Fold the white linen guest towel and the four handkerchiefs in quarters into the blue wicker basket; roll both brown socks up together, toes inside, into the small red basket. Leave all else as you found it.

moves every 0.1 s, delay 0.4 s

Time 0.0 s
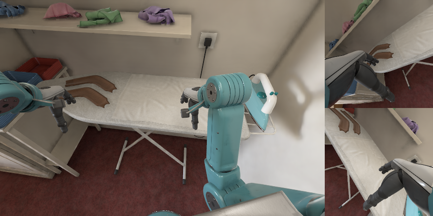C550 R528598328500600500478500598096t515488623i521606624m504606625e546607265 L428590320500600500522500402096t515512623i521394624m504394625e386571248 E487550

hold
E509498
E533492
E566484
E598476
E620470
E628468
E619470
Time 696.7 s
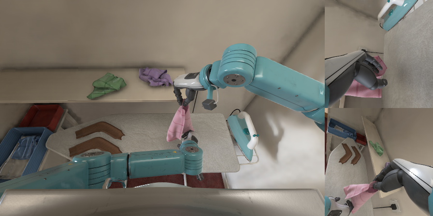C555 R521596325500600500426500567000t514538625i521548625m509550626e607565287 L527656313462588530437499422031t515476624i521430625m504430625e458599270 E500554

hold
hold
hold
hold
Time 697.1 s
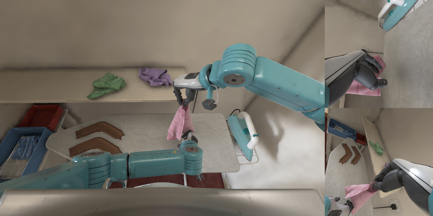C555 R521596325500600500426500567000t514538625i521548625m509550626e607565287 L527656313462588530437499422031t515476624i521430625m504430625e459599270 E500554

hold
hold
hold
hold
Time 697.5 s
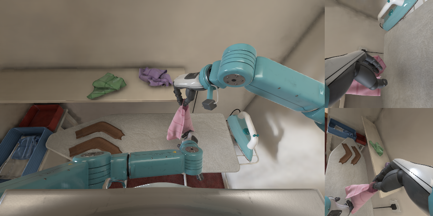C555 R521596325500600500426500567000t514538625i521548625m509550626e607565287 L527656313462588530437499422031t515476624i521430625m504430625e459599270 E500554

hold
L499500501
L498500501
L497499502
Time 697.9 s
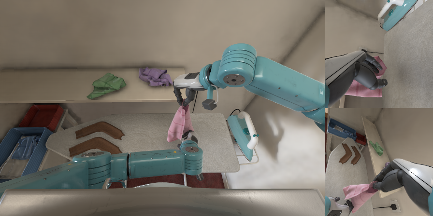C555 R521596325500600500426500567000t514538625i521548625m509550626e607565287 L527656313462588530437499422031t515476624i521430625m504430625e459599270 E500554

L496499503
L495499504
L494499504501500500500
L494498504
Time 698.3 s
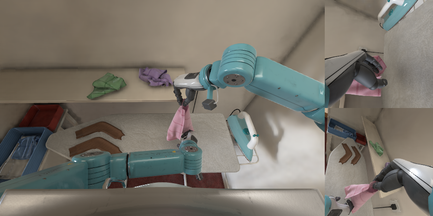C555 R521596325500600500426500567000t514538625i521548625m509550626e607565287 L527656313462588530437499422031t515476624i521430625m504430625e458599270 E500554

L494498504
L494499504
L494499504
L494499504
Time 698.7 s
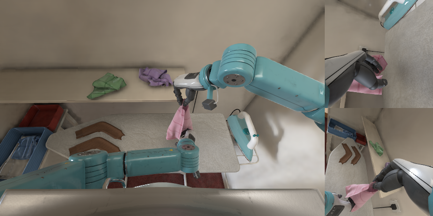C555 R521596325500600500426500567000t514538625i521548625m509550626e607565287 L524656315462588530437500422031t515476624i521430625m504430625e456599270 E500554

L495499504
L497499503500500499500
L498499501
hold
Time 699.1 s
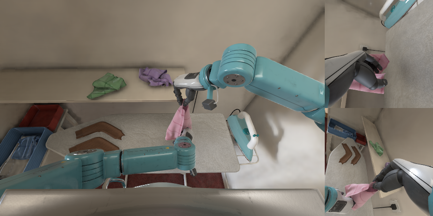C555 R521596325500600500426500567000t514538625i521548625m509550626e607565287 L522655317462588530437500422031t515476624i521430625m504430625e453599271 E500554

L499501500
hold
hold
hold
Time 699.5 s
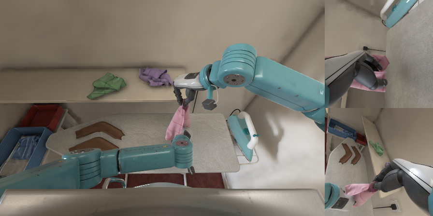C555 R521596325500600500426500567000t514538625i521548625m509550626e607565287 L520655318463588530437501422031t515476624i521430625m504430625e452599272 E500554

hold
hold
hold
hold
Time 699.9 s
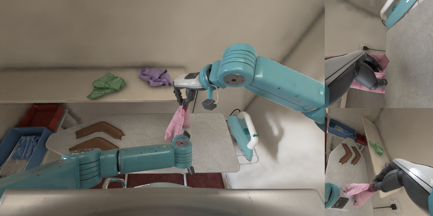C555 R521596325500600500426500567000t514538625i521548625m509550626e607565287 L520655318463588530437501422031t515476624i521430625m504430625e451599272 E500554

hold
hold
hold
hold
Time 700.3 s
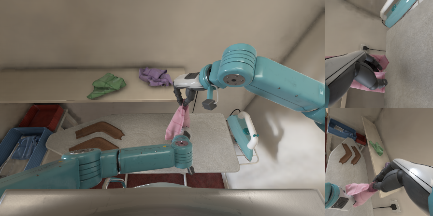C555 R521596325500600500426500567000t514538625i521548625m509550626e607565287 L520655318463588530437501422031t515476624i521430625m504430625e451599272 E500554

hold
Lt500499500m500501500
L500499501t500495500i500504500m500505500
hold
L500499502t500495500i500504500m500505500
L500499502500500501500t500496500i500505500m500505500
L499499502t500496500m500505500
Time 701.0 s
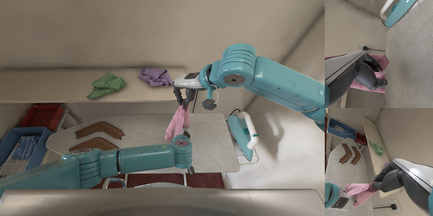C555 R521596325500600500426500567000t514538625i521548625m509550626e607565287 L520655318463588530437501422030t515475624i521430625m504431625e451599272 E500554

L499499501t500496500i500505500m500505500
L499499501t500496500i500505500m500505500
L500499502t500496500i500505500m500505500
Lt500496500i500505500m500505500
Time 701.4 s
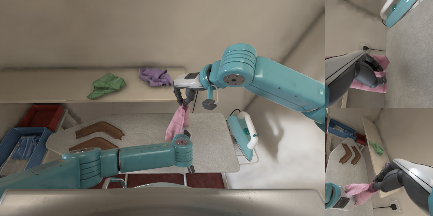C555 R521596325500600500426500567000t514538625i521548625m509550626e607565287 L520654319462588530437500422018t515470624i521436625m504437625e452599272 E500554

Lt500496500i500505500m500506500
Lt500496500i500505500m500506500
Lt500496500i500505500m500506500
Lt500495500i500506500m500506500
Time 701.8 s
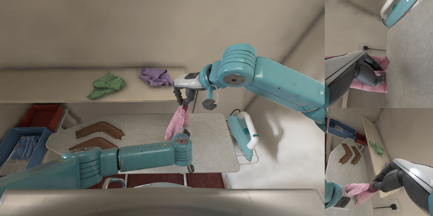C555 R521596325500600500426500567000t514538625i521548625m509550626e607565287 L520654319462588530437500422008t515465624i521442625m504443626e452599272 E500554

Lt500494500i500506499m500505499
Lm500502499
Lt501484494i499511496m501507496
Lt503472488i498518492m501511494
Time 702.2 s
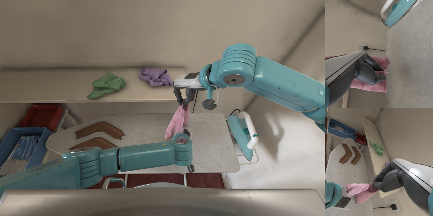C555 R521596325500600500426500567000t514538625i521548625m509550626e607565287 L520654319462588530437500422000t515463625i521446626m504449626e452599272 E500554

Lt504464482i497523488m501514492
Lm501513493
hold
Li498523489
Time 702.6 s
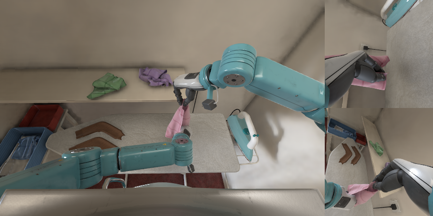C555 R521596325500600500426500567000t514538625i521548625m509550626e607565287 L520654319462588530437500422000t515462626i522448626m504451626e452599272 E500554

hold
hold
hold
hold
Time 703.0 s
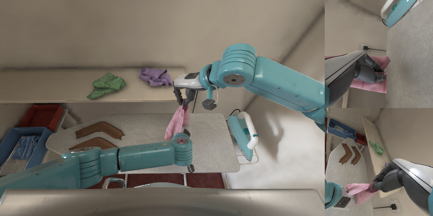C555 R521596325500600500426500567000t514538625i521548625m509550626e607565287 L520654319462588530437500422000t515462625i521448626m504452626e452599272 E500554

hold
R504499498500499500500 L499498499499502500500
R508498495500497501500 L498495498498505499500
R513497492501495501500 L497492498498507498500
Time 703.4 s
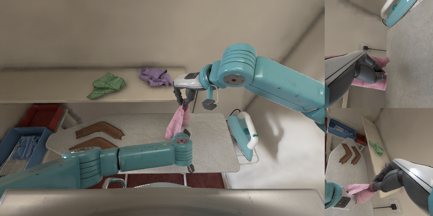C555 R521596325500600500426500567000t514538625i521548625m509550626e607565287 L520654319462588530437500422000t515462626i522449626m504453626e452599272 E500554

R517497490501493501500 L497490498497509497500
R521497489501491502500 L497487497496511497500
R524497488501491502500 L496485495496513497500e476492512
R525498488501490502500 L496483495496514497500
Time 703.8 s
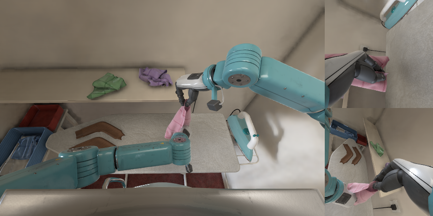C555 R523596324500600500425500566000t514538625i521548625m509550626e609565286 L520653319464588530435499424000t515462626i522449626m504453626e450599273 E500554

R524498489501490502500 L496483494495514497500
R523499489501490502500 L497482494495513496500
R523500489500490501500 L498481494495513497500
R524501491500490501500 L498481493495513498500
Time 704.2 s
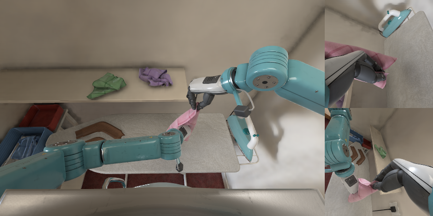C555 R533594319497600502416496555000t514538625i521548625m509550626e619562278 L518647317474591531421499438000t516462626i522449626m504453626e441596276 E500554

R524502492501491502500 L498481493495514498500
R523502492501491502500 L498480493494514498500
R522502491500490502500 L498478492494513498500
R522503491500490502500 L499478492494513498500
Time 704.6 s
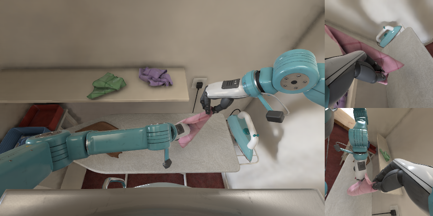C555 R543594314494600503409493541000t514538625i521548625m509550626e628557267 L518638314485594529410499456000t516462626i522449626m504454625e432592281 E500554

R521503492500491502500 L499478492495514499500
R520504492500491502500 L501477492495514499500
R520505492500490502500 L502477493494513500500
R519506491500490502500 L503476493494513500500
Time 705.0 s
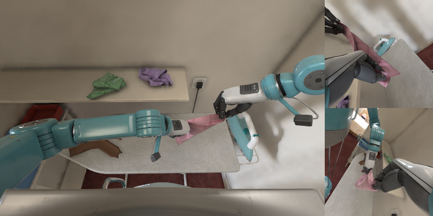C555 R553594310490599503404490528000t513538625i521548625m509550626e634552258 L517629310493597524403500475000t517462626i522449626m504454625e426585286 E500554

R518506492500490502500t506534484 L504476493494513500500e502479514
R517505491500490502500 L504477493494513500500
R516504491500490502500 L505477493494514500500
R516504491500490502500 L506478493494514501500
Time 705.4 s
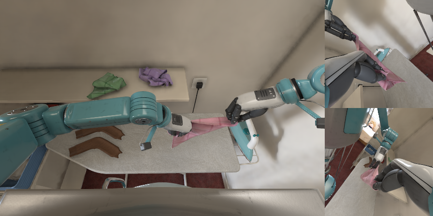C555 R562596306487599502402486514000t513538625i521548625m508550626e637548251 L518619307498599517400499495000t517462625i522448626m504455625e423578291 E500554

R514504492500491502500 L507478493494513501500
R512503493500492501500 L508481493495512501500
R511502494500492501500 L507484494496510501500
R508501495500494501500 L505488496497507501500
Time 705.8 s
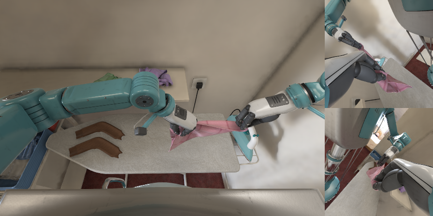C555 R569599302483599500401483499000t513538625i521548625m508550626e638545247 L520609303501600509401500516000t518462625i522448626m504456625e425570297 E500554

R505501497499496500500 L503492498497505501500
R502501498 L502496499
R501501499500499500500
L499500500500500500500
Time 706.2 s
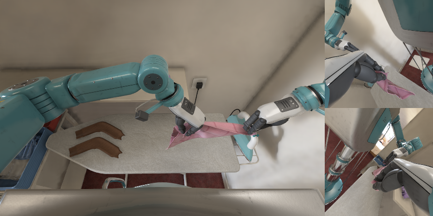C555 R573600299480598498403480487000t513538625i521548625m508550626e638544246 L523601300500600502405500533000t518462625i522448626m504455625e431565301 E500554

hold
hold
hold
hold
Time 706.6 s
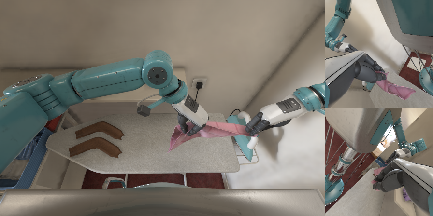C555 R574600299480598497403480484000t513538625i521548625m508550626e638544246 L524600299500600500407500536000t518462625i522448626m504455625e434563302 E500554

hold
R500500501499503500500 L499501501
R501500501498506501500 L499501501500500500500
R501501500497508503500 L499501501500501500500
R501501500497511504500
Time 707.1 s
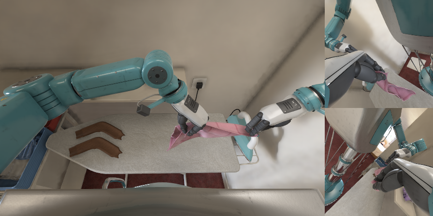C555 R574600299480598497403480484000t513538625i521548625m508550626e638544246 L524599299500600500407500537000t518461625i522448626m504455625e434563302 E500554

R502500500496514504500 L500501501501502500500
R501501500495516505500 L500501500501503500500
R501501500495517506500 L499501500500502500500
R501500500495517506500 L499501501500502499500
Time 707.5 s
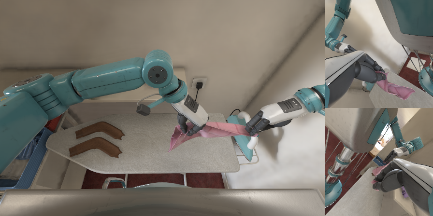C555 R574600299477597496403477492000t513538625i521548625m508550626e639543244 L524600299500600500407500538000t518461625i522448626m504455625e434563302 E500554

R501500500494516506500 L499501501500503499500
R501501500494516506500 L500500500500503500500
R501501500495516506500 L500500500500503500500
R501500500495517506500 L500500500500503500500m501508495
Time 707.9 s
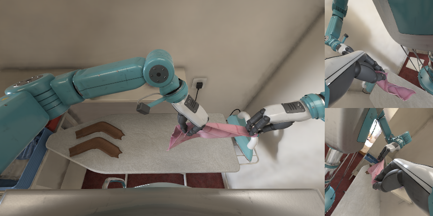C555 R574600299470595496405471512000t513538625i521548625m508550626e639538240 L524600299499600500409499541000t518461625i522448626m504456625e434563302 E500554

R501501499495517506500 L500500500500502500500
R501501499495516505500e500495489 L500500500500502500500
R501501500493515505500 L500500500500503500500
R501500501491514506500 L500500500500503500500
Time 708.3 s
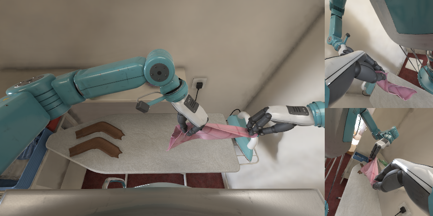C555 R574600299459591497416464540000t514538625i521548625m508550626e640533236 L524600299500600500411500545000t518461625i522448626m504456624e435563302 E500554

R501500500490514506500 L500500500500503500500
R501500501491514505500 L500500500500503500500
R501501501490514505500
R502501501490514505500 L500500500500502500500
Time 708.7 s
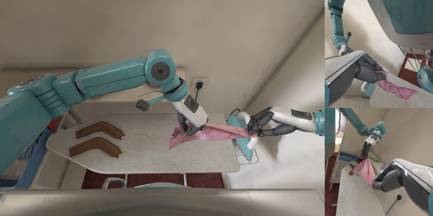C555 R575600299452588500431462562000t514538625i521548625m509550626e640530232 L524600299500600500413500549000t518461625i522448626m504456624e436563302 E500554

R502500501490514505500 L500500500500503500500
R502500501490514505500 L500500500500503500500
R502500501490514505500 L500500500500503500500
R502501500491513505500 L500500500500503500500
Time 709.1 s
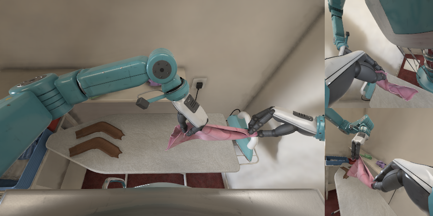C555 R575600299444583498449468580000t514538625i521547625m509550626e640531227 L524600299500600500415500552000t518461625i522448626m504457624e436563302 E500554

R502501501492512505500 L500500500500502500500
R502500501492511504500e499501495 L500500500500502500500
R502500500494508503500
R501500500496506502500
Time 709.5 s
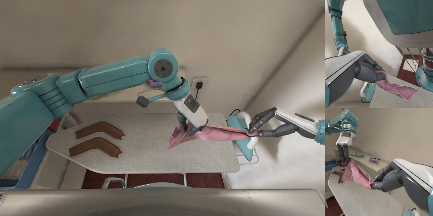C555 R575600299438579498467476591000t513538625i521547625m509550626e639531224 L524600299500600500417500555000t518461625i522448626m504457624e437563302 E500554

hold
hold
hold
hold
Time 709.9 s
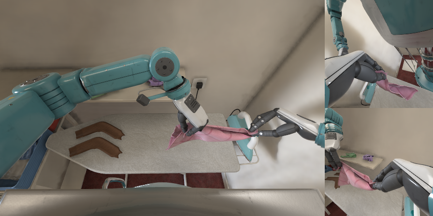C555 R576600300433574500486487598000t513538625i521547625m509550626e639531222 L524600299500600500419500558000t518461625i522448626m504457624e438563302 E500554

hold
hold
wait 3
R500500501501498500500 L500500500500502500500
R498500501503496499500 L501500500500504500500
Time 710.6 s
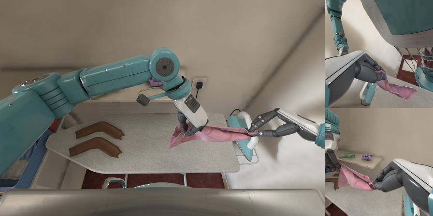C555 R576600300432573501489489599000t513538625i521547625m509551626e639530222 L524600299500600500419500558000t518461625i522448626m504457624e438563303 E500554

R497500500505494497500e501507498 L503499500500506500500
R496499500506492496500 L503499500500508500500
R495499500508490496500 L504500500500510500500
R494500500509488496500e500511501 L504500500500511500500e508498501
R494500501509488495500e500511502 L505500500501511500500e513496502
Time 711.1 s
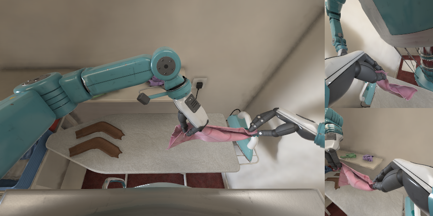C555 R575600300433574500484486598000t513538625i521547625m509551626e639531222 L524600299500600500421500561000t518461625i522448626m504458623e439563303 E500554

R494499501509488495500 L505500500500511500500
R494499499510487495500 L505500500500511500500
R494500500510488495500 L504500500500511500500
R495500500508489496500 L503500500500510500500
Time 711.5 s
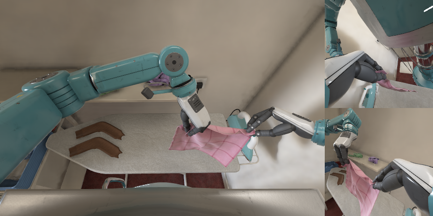C555 R573600300437578499470477593000t513538625i521547625m509551626e639535222 L526600299500600500430500571000t518461625i522448626m504459623e443562303 E500554

R495499500507490496500 L503500500500509500500
R496499500506493497500 L503500500500507500500e508494501
R497500500504495498500 L502500500501504500500
L501500500501502500500
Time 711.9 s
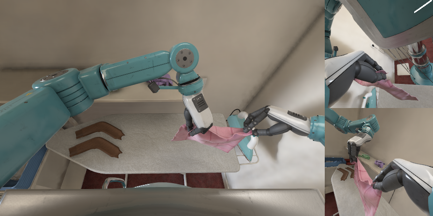C555 R571600300444583500450467580000t513538625i521547625m509551626e639537225 L528600299500600500444500583000t519461625i522448626m505460622e449561303 E500554

hold
hold
hold
hold
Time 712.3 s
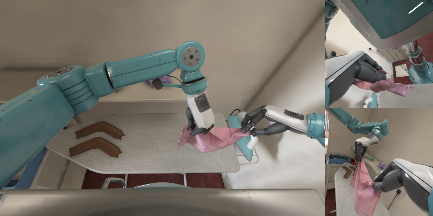C555 R570600300448585501441463572000t513538625i521547625m509551626e640538227 L529600299500600500451500587000t519461625i522448626m505460622e453559304 E500554

hold
hold
hold
hold
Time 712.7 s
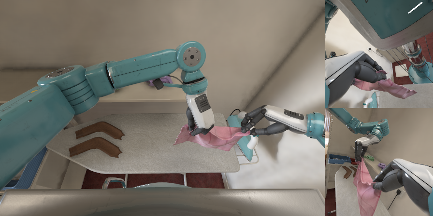C555 R570600300448585501441463572000t513538625i521547625m509551626e640538227 L529600299500600501452500588000t519461625i522448626m505460622e453559304 E500554

hold
hold
hold
hold
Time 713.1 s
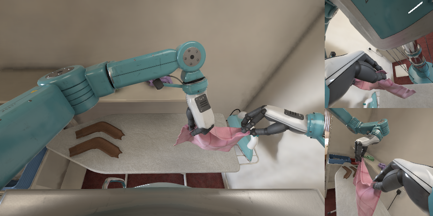C555 R570600300448585501441463572000t513538625i521547625m509551626e640538227 L529600299500600501452500588000t519461625i522448626m505460622e453559304 E500554

hold
hold
hold
R500499498501498499500 L500499498500499500500
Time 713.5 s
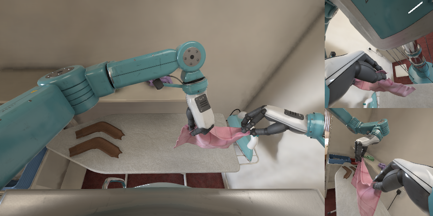C555 R570600300448585501441463572000t513538625i521547625m509551626e640538227 L529600299500600501452500588000t519461625i522448626m505460622e453559304 E500554

R501498496502496498500 L499498496500497500500
R501497494503494497500 L498498494500494500500
R501497492504492496500 L497497493499493500500
R502497490504490496500 L497496491499492500500e487499501
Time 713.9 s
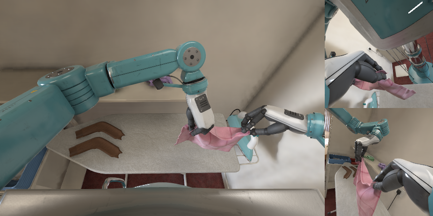C555 R570600300448585501441463572000t513538625i521547625m509551626e640538227 L529600299500600500452500587000t519461625i522448626m505460622e453559304 E500554

R503496489505489495500 L496496490500490500500
R503496489505488494500 L496496490500490500500
R502496488505488494500 L496497489499490500500
R502495488505488495500 L497496489499490500500
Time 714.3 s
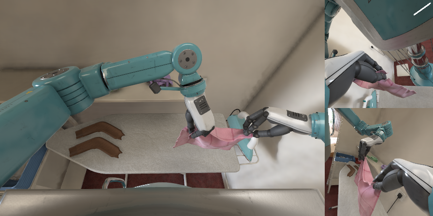C555 R570599297452588500432463563000t513538625i521547625m509551626e640537226 L528599297500600500444500583000t519461625i522448626m505460622e450560304 E500554

R502495488505488495500 L497496489500490500500
R502496488505488494500 L497496489500490500500
R502496489505488494500 L496496489500489500500
R502496489505488495500 L496496490500489500500
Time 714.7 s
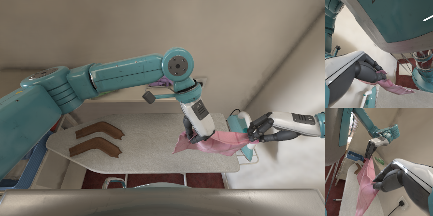C555 R572598293459591499421465549000t513538625i521547625m509551626e639537224 L527597292500600500433500575000t519461625i522448626m505460622e444560304 E500554

R502495488505488495500 L496496490499490500500
R503496489505490495500 L497496491499491500500
R502497491504491496500 L497497491500492500500
R502498493503493497500 L497498493500494500500
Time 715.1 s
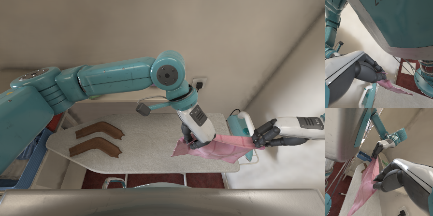C555 R573595287468595500410469529000t513538625i521547625m509551626e639536222 L525595287500600500421500561000t518461625i522448626m505460622e439560304 E500554

R502499496502495497500m496487493 L498499496500496500500
hold
R501500500
hold
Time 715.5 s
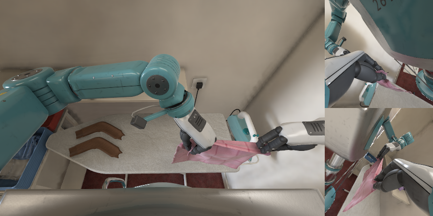C555 R574594282473596502405473513000t512538625i521547625m509551626e639536220 L524594283500600500414501551000t518461625i522448626m504459623e435560303 E500554

hold
hold
R501502500 L498501501
R501506500e500504500 L499505501e498506500
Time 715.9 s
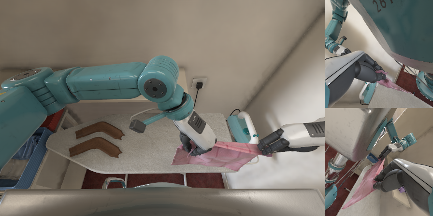C555 R574594282475597503404475510000t512538625i521547625m509551626e639536219 L524594282500600499413501549000t518461625i522448626m504458623e435560303 E500554

R502511500e500507501 L499511500e499514500
R502516500e500511501 L499516500e500520499
R501520501e500513502 L499519501e500523498
R501524501e500514504 L499523501e499525498
